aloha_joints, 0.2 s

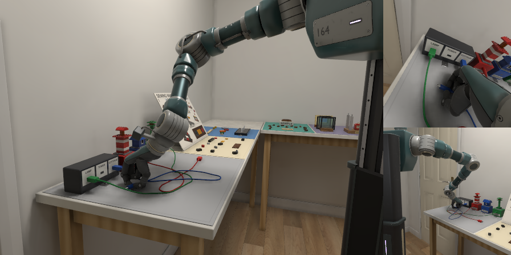R joints 71 48 -125 97 -159 63 -34, 504 -267 -4, 14 11 -98, 63 -78 0, 0, tips 17 35 106, 19 56 108, 7 43 67, -10 40 60, -21 41 54. Torso joints 828. Base. Camera 524 428 281, -27 -95 -15, -96 27 1
[1.240, 0.831, -2.178, 1.693, -2.776, 1.095, -0.600, 0.00, 0.017, 0.035, 0.106, 0.019, 0.056, 0.108, 0.007, 0.043, 0.067, -0.010, 0.040, 0.060, -0.021, 0.041, 0.054, 0.828, 0.000, 0.000, 0.000]

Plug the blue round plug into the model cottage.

[1.240, 0.832, -2.178, 1.695, -2.776, 1.096, -0.600, 0.00, 0.018, 0.044, 0.102, 0.021, 0.046, 0.103, 0.007, 0.043, 0.065, -0.010, 0.041, 0.058, -0.021, 0.041, 0.053, 0.828, 0.000, 0.000, 0.000]
